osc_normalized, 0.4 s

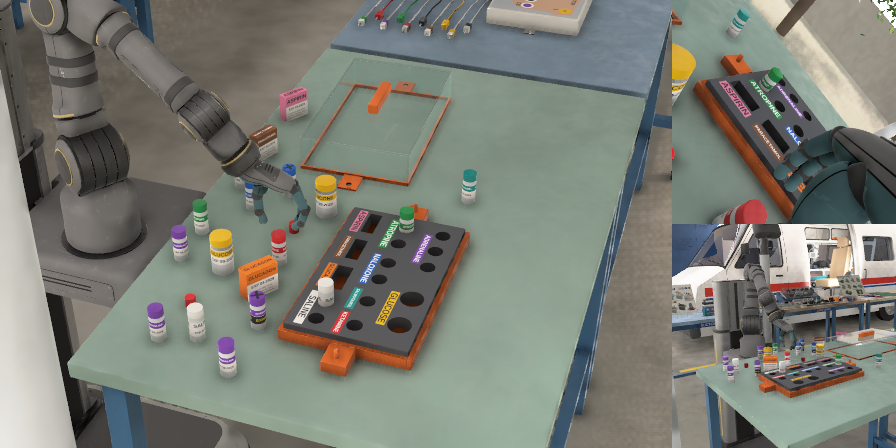R 403 -10 87, 1 1 -100, 99 17 1, 42, tips 13 12 104, 18 66 105, 3 66 105. Camera 1003 -1361 1120, -29 77 -58, 94 34 -1

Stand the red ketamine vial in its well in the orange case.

[-0.002, -0.001, 0.002, -0.012, 0.007, 0.002, -0.04, 0.000, 0.000, 0.000, 0.000, 0.000, 0.000, 0.000, 0.000, 0.000]
